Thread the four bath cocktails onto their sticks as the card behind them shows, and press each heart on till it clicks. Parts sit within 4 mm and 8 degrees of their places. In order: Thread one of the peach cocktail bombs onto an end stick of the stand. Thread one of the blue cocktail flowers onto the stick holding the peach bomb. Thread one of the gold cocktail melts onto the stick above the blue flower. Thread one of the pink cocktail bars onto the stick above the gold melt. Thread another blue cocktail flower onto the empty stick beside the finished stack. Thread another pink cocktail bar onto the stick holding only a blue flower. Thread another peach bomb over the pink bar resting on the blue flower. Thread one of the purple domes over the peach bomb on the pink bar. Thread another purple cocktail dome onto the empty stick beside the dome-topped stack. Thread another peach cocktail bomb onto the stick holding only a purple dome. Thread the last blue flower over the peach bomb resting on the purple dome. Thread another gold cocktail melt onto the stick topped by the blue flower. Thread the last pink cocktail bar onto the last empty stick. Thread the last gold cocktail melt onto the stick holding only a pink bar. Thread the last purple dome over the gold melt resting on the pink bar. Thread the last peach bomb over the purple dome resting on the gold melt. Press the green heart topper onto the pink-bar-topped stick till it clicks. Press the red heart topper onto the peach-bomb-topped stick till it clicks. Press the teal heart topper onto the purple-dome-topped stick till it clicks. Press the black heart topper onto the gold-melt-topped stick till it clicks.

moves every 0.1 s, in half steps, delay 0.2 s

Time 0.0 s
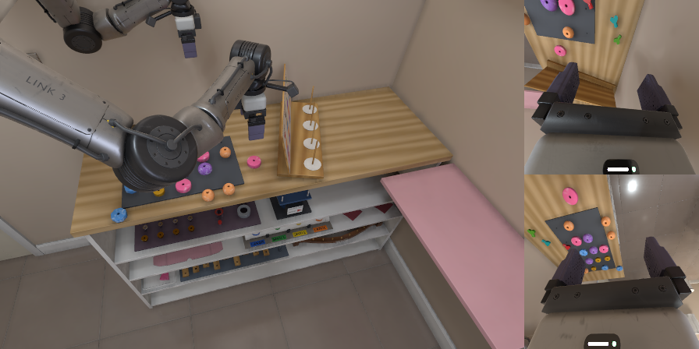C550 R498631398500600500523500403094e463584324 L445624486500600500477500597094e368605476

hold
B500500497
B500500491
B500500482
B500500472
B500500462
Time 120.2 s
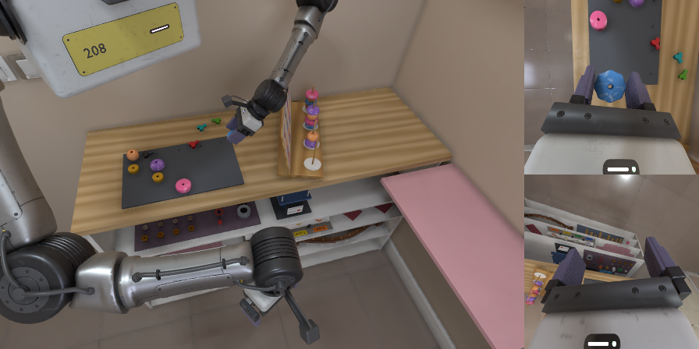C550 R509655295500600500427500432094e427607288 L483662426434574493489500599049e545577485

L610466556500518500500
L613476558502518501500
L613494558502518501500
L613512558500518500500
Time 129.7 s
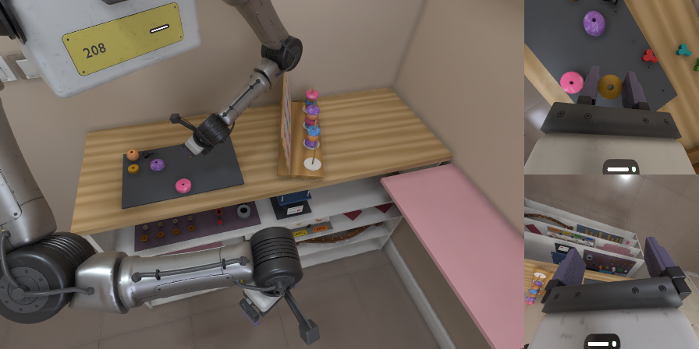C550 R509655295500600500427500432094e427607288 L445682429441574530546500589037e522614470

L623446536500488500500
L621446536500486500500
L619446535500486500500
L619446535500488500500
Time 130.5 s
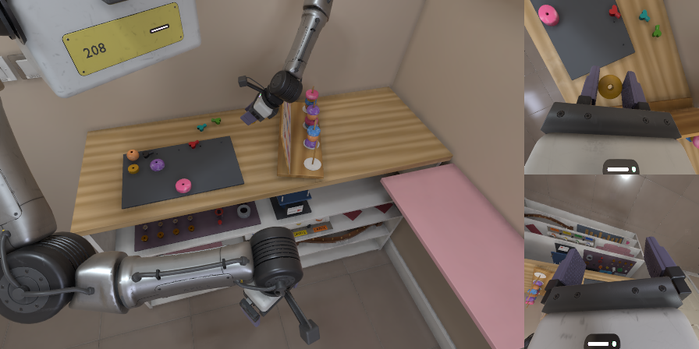C550 R509655295500600500427500432094e427607288 L495658444436575518528500596037e548565487

L625494537500486500500
L622522535500488500500
L617544534500488500500
L609558531500488500500
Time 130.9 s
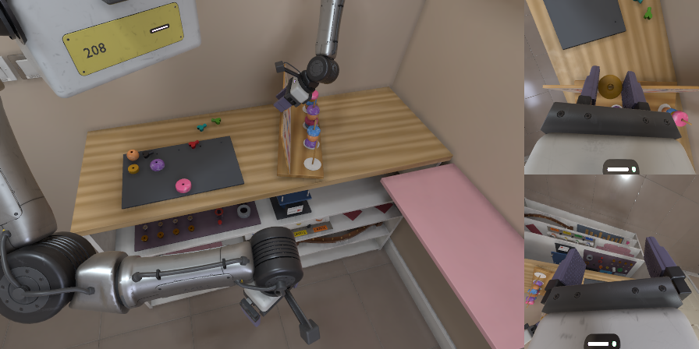C550 R509655295500600500427500432094e427607288 L522652452434574512518500598037e550548489

L596562529500490500500
L569560520500494500500
L541552511501496498500
L517534504
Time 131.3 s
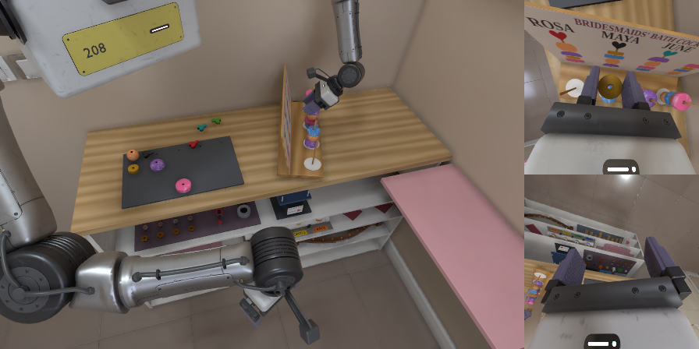C550 R509655295500600500427500432094e427607288 L545663458433574506509500600037e550557487

L503514502
hold
hold
L500510500
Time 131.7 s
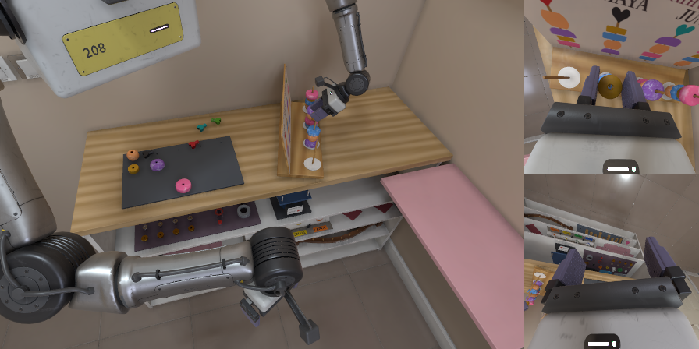C550 R509655295500600500427500432094e427607288 L551670460433574505507500600037e550565485

L500518500
L500522500
L500524500
L500540500e500534483
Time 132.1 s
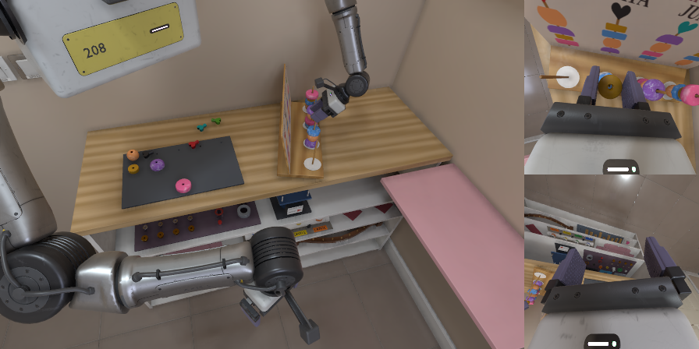C550 R509655295500600500427500432094e427607288 L551672460433574505508500600037e550567484

L498554499
L499546497
L499528502500500500513
hold
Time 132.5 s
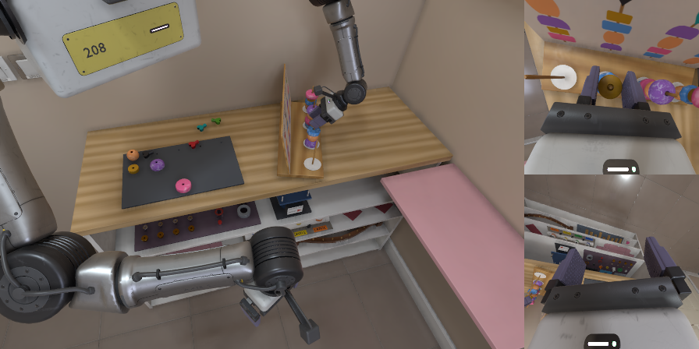C550 R509655295500600500427500432094e427607288 L551680460433574505508500600037e549574481

hold
hold
L500500500
hold
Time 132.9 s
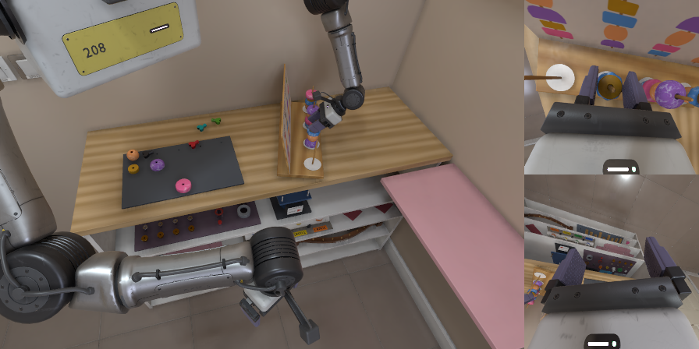C550 R509655295500600500427500432094e427607288 L551683460433574505508500600045e549578480

hold
hold
L513476499
L521448495
L502426487
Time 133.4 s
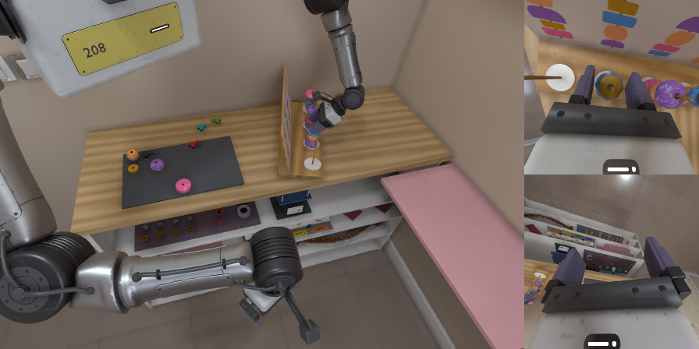C550 R509655295500600500427500432094e427607288 L551683460433574505508500600050e549578480

L466418475500500500517
L427426465
L406438457
L395444455
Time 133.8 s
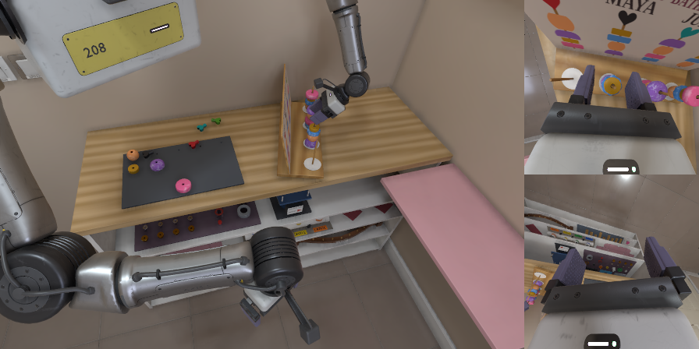C550 R509655295500600500427500432094e427607288 L549668456434575505508500600050e551565484

L392446456
L392456456
L389470453
L387500452
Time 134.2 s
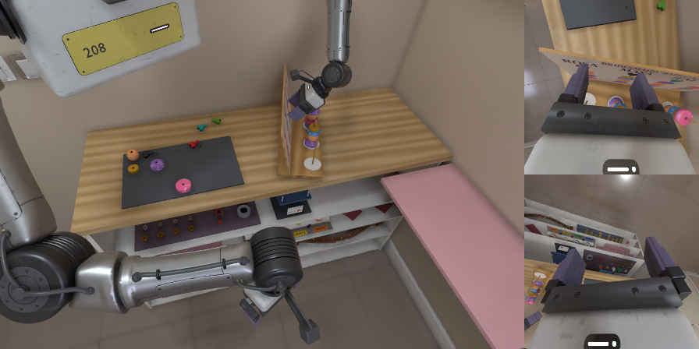C550 R509655295500600500427500432094e427607288 L527656447434575505508500600067e550553488

L387526452
L389542453
L393546454
L393548454e479602474
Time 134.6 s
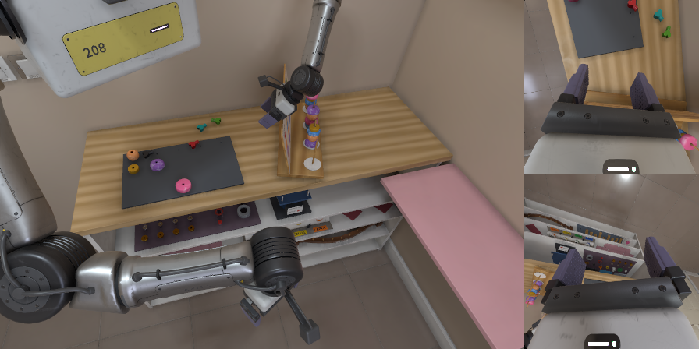C550 R509655295500600500427500432094e427607288 L503657437434575505508500600067e550559487

L393548454
L393548454
L392548456
L392548456
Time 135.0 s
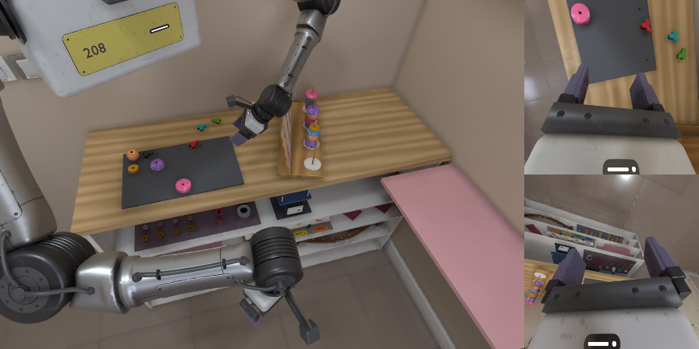C550 R509655295500600500427500432094e427607288 L480667427433574505508500600067e545581482

L395548455
L395548455
L395548455
L400546458
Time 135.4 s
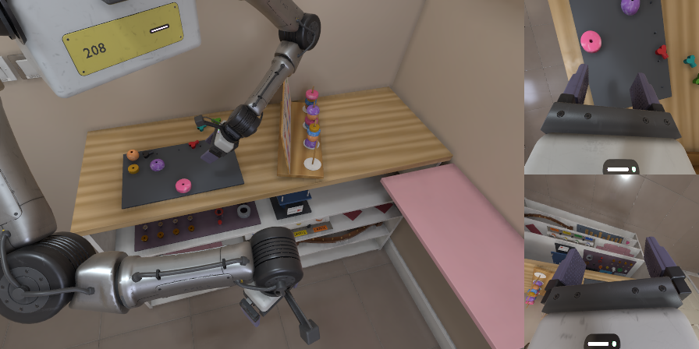C550 R509655295500600500427500432094e427607288 L458678417433574505508500600067e533603475

L411544464e433562457
L434542472
L460538480
L483522493
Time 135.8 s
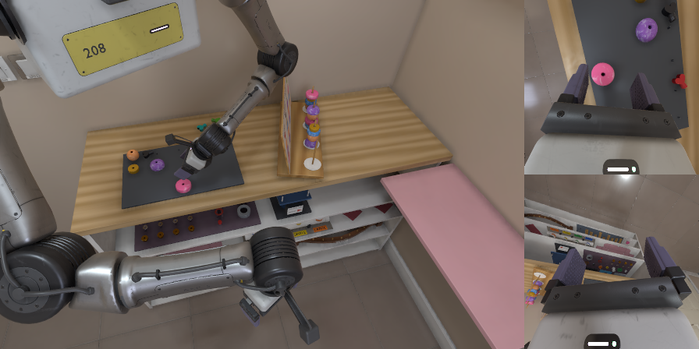C550 R508655295500600500427500432094e427607288 L437688409433574505508500600067e517619466

hold
L502500501
hold
L500504500
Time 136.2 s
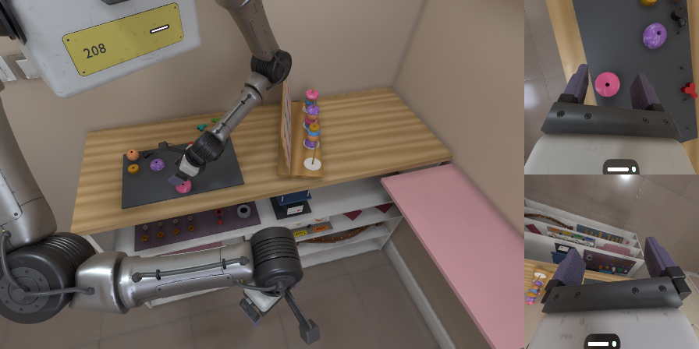C550 R509655295500600500427500432094e427607288 L434692407433574505508500600067e512623462

L500526500
L502548501
L501556498
L501554498
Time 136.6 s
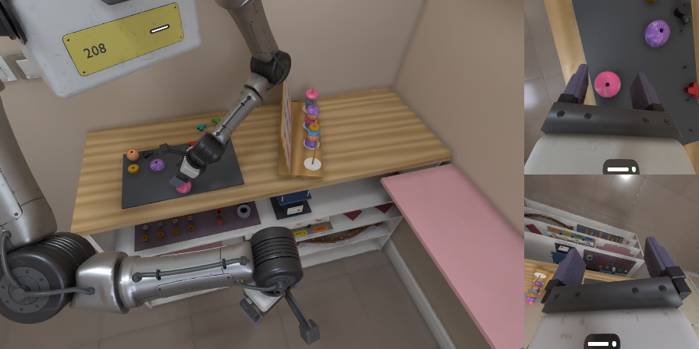C550 R509655295500600500427500432094e427607288 L434696407433574505508500600067e511624461

L500540500
L500524500
L502510501
hold
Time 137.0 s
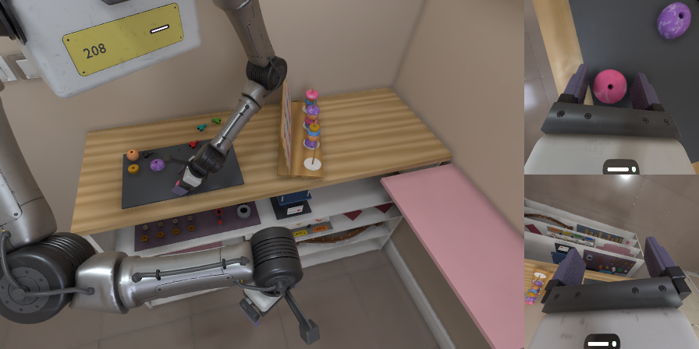C550 R509655295500600500427500432094e427607288 L434705407433574505508500600067e508626458

L500500500
L500500500500500500484
hold
L500500500
hold
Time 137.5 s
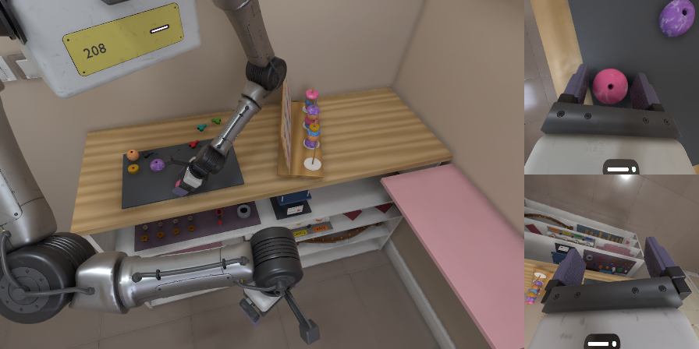C550 R509655295500600500427500432094e427607288 L434706407433574505508500600067e508626457

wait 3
L500500500500500500497
hold
hold
L503472499
L511444502
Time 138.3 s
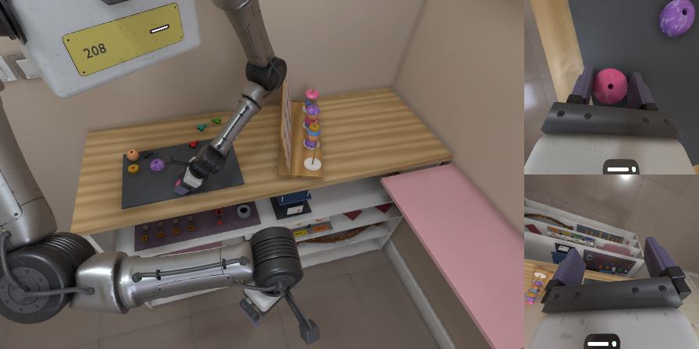C550 R509655295500600500427500432094e427607288 L434706407433574505508500600053e508626457

L542430509e551468528
L574428516
L597428520
L602430524
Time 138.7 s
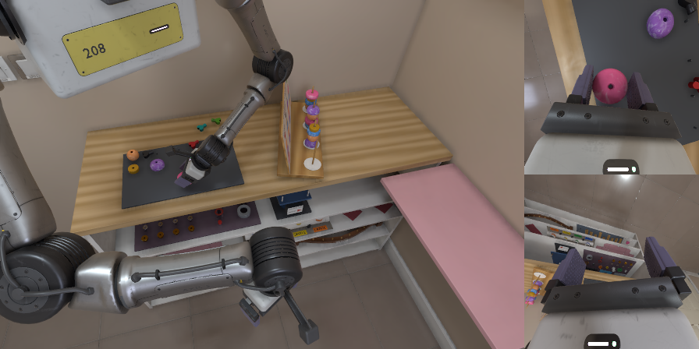C550 R508655295500600500427500432094e427607288 L439695408434575505508500600053e513623461

L604434525
L606434522
L608434523
L608434523
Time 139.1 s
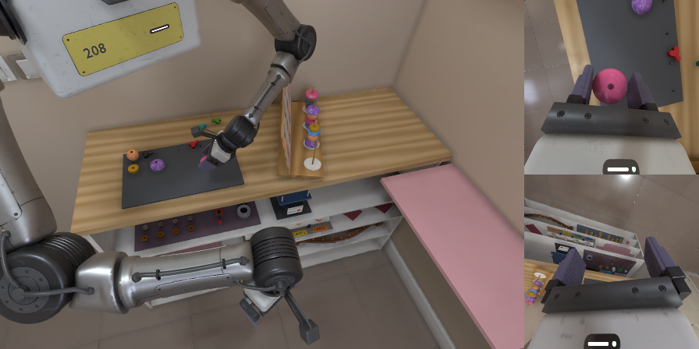C550 R509655295500600500427500432094e427607288 L461680413434575505508500600053e530609470

L607434524
L606434522
L605434523
L606436522
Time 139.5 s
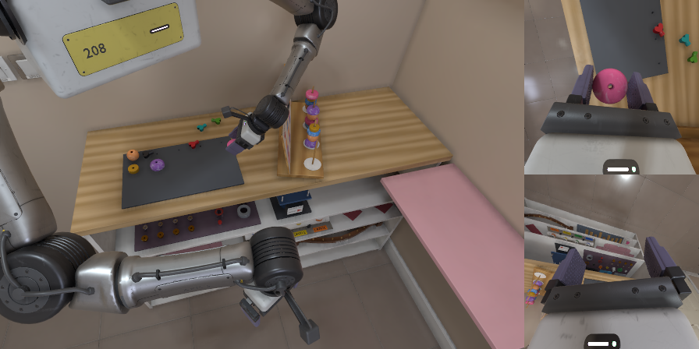C550 R509655295500600500427500432094e427607288 L483666418434575505508500600053e543590477

L610446524
L614462525
L618482525
L620502526
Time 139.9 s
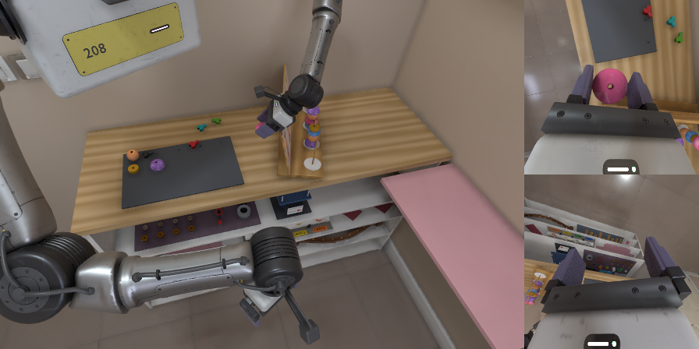C550 R509655295500600500427500432094e427607288 L507653423434575505508500600053e550569482

L616528526
L610548524
L600558520
L590560520
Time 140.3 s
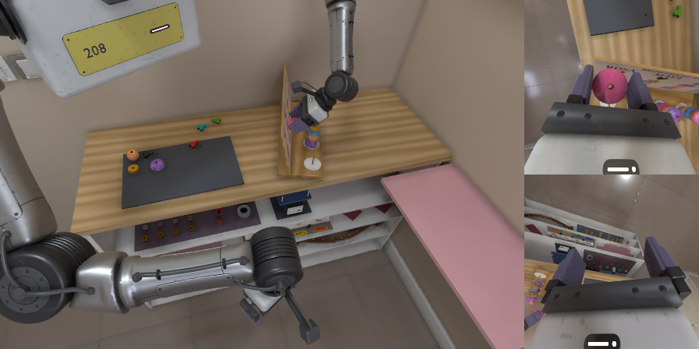C550 R509655295500600500427500432094e427607288 L532656429433574505507500600053e552562483

L563556514
L536548508
L515532503
hold
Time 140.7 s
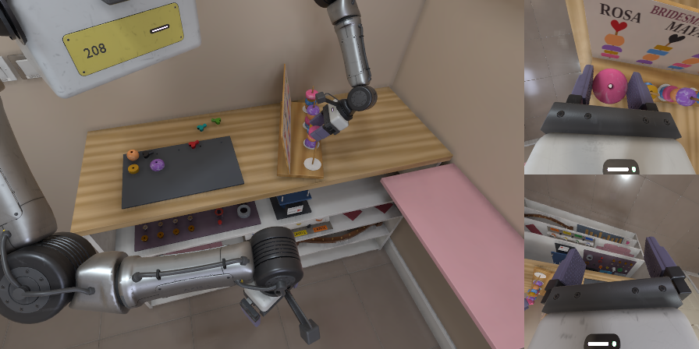C550 R509655295500600500427500432094e427607288 L548667432433574504507501600053e552571479

hold
hold
L500508500
L500516500
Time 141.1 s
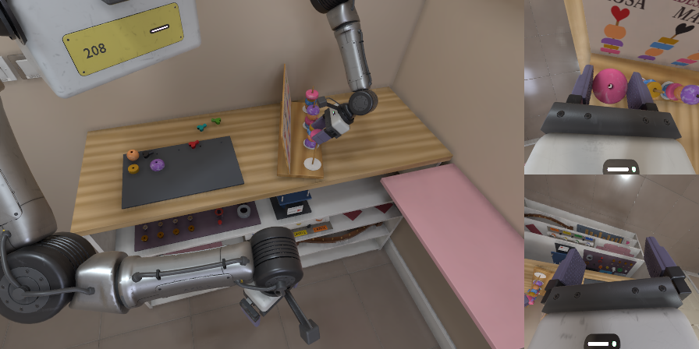C550 R509655295500600500427500432094e427607288 L549670433433574505508500600053e552575477

L500522500e503512488
L500526500
L503546499
L500568500
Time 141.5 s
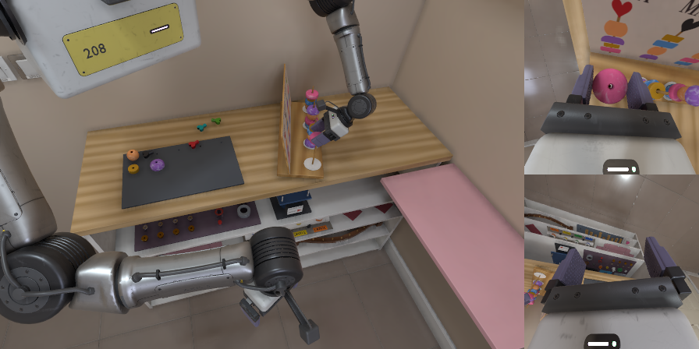C550 R509655295500600500427500432094e427607288 L549673433433574505508500600053e552577476

L498578499
L500578500
L500580500
L500576500
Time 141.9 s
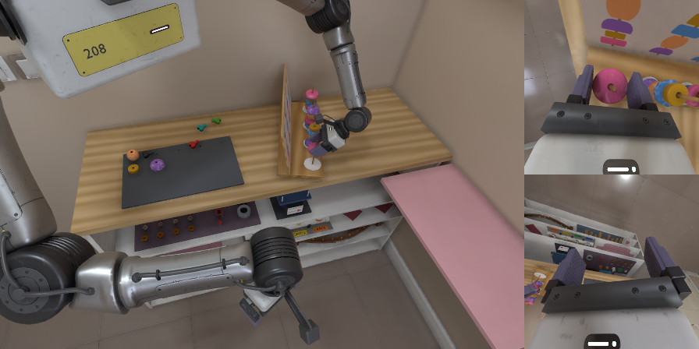C550 R509655295500600500427500432094e427607288 L549687433433574505508500600053e550586470

L500554500
L500530500501500498513
hold
L500504500
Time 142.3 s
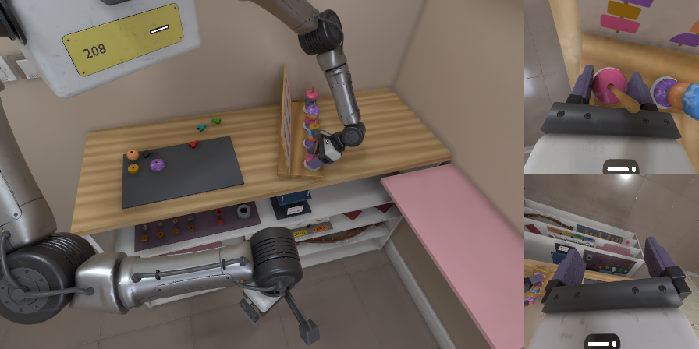C550 R509655295500600500427500432094e427607288 L549701433433574505507500600053e546599462

hold
hold
L500498500
hold
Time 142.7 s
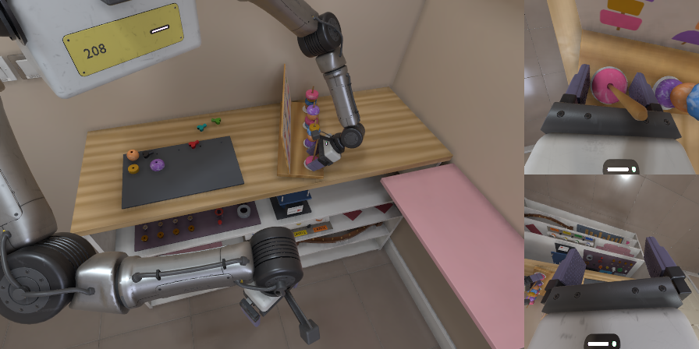C550 R509655295500600500427500432094e427607288 L549702433433574505507500600066e546600461

hold
hold
L513472499
L523442499
L520408499
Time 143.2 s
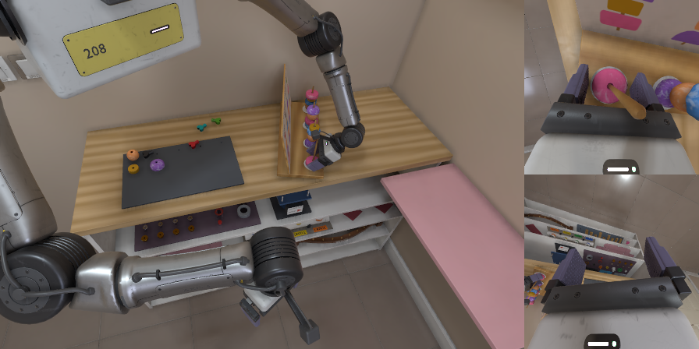C550 R509655295500600500427500432094e427607288 L549702433434575505507500600066e546600461

L504386498
L481376499
L460378499499498502500
L426394498
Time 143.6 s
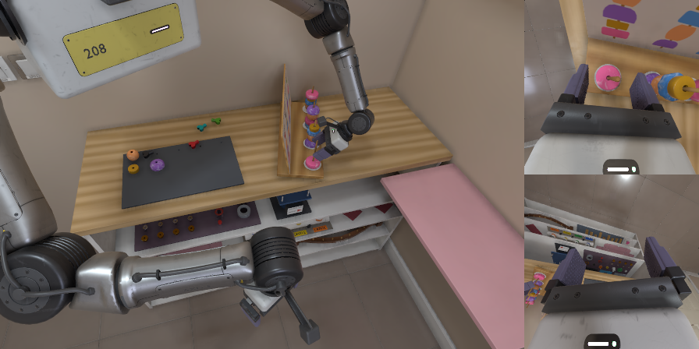C550 R509655295500600500427500432094e427607288 L552684432434575505508500600066e550586470

L400414497501496503485
L387428495501496503500
L384434496499496502500
L377454496499496502500
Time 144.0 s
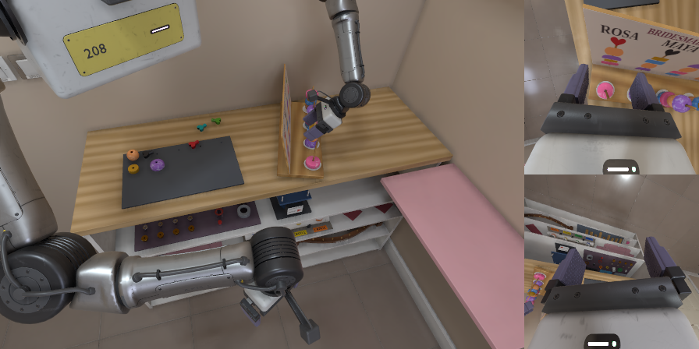C550 R509655295500600500427500432094e427607288 L539662432434575504506500600066e552567482

L371478497
L367506496499496502500
L370526496499494502500
L370536496e487566491
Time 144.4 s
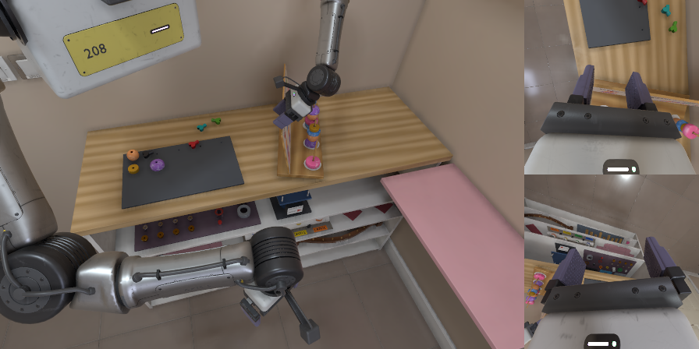C550 R509655295500600500427500432094e427607288 L513652431434575503504500600051e551559486

L371538494500496500500e479578488
L374536494500496500500
L371538497502496501500
L373538498500496500500
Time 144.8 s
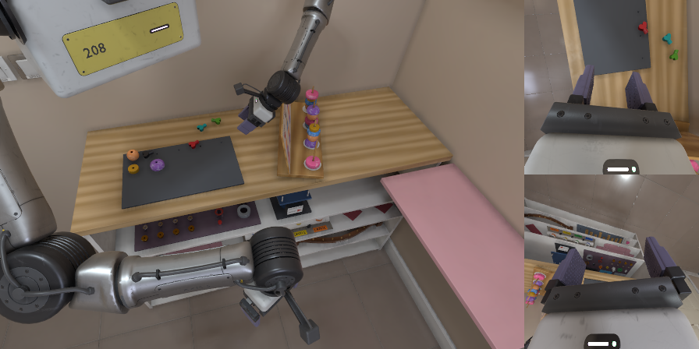C550 R509655295500600500427500432094e427607288 L486659430433575500501500600051e547572485

L374538496500496500500
L374538496500496500500
L372538495
L372538495500496500500
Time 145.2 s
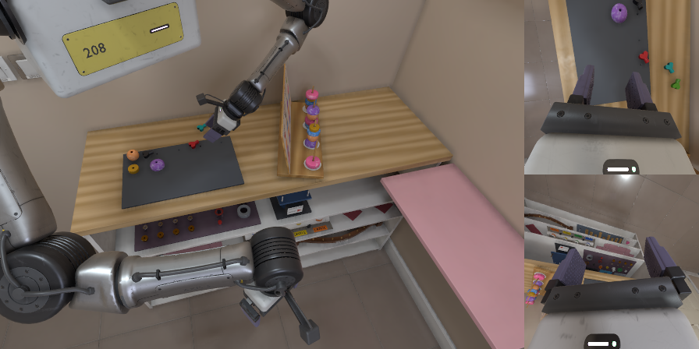C550 R509655295500600500427500432094e427607288 L458667429433574498498500600051e535592484

L374538496
L374538496500496500500
L374538496e390552490
L374536496498496499500e390544488
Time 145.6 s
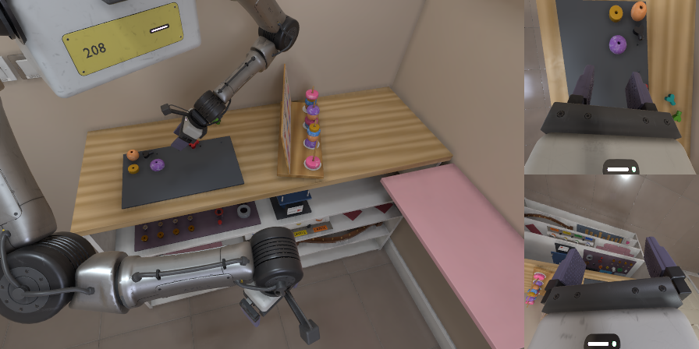C550 R509655295500600500427500432094e427607288 L431675428433574497495500600051e515608483

L374536496501496498500e388536487
L379536497501496498500e390528483
L390536495500496500500
L419536498
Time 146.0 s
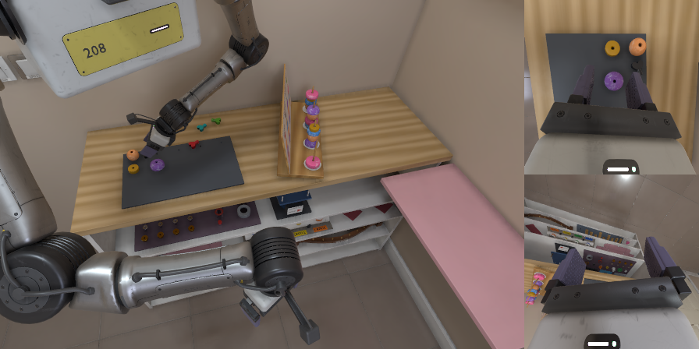C550 R509655295500600500427500432094e427607288 L404683427433574495492500600051e491618481

L450534499
L478522500
L494508498
hold
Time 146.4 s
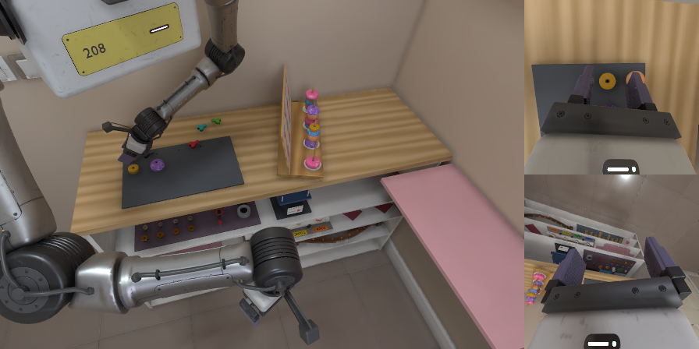C550 R509655295500600500427500432094e427607288 L385691427433574494491500600051e474622476

hold
hold
hold
L502526501
L502550501
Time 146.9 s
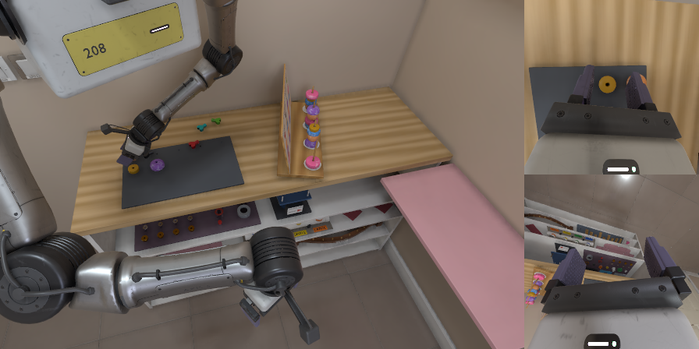C550 R509655295500600500427500432094e427607288 L385692426433574494491500600051e473622476

L501560498
L501554498
L502540501e501514474
L502524501e502508482
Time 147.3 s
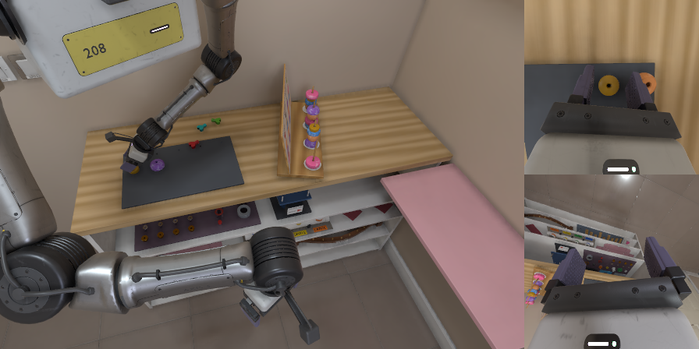C550 R509655295500600500427500432094e427607288 L385702426433574494491500600051e472624472

L502512501e501504491
Le499500497
hold
L498498499500500500483
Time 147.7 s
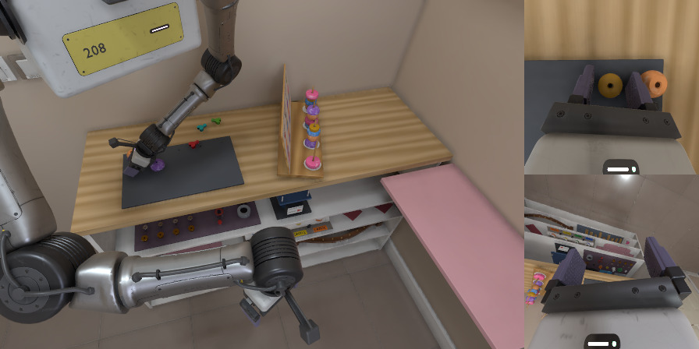C550 R509655295500600500427500432094e427607288 L385706427433574494491500600051e472626468

hold
hold
hold
hold
hold
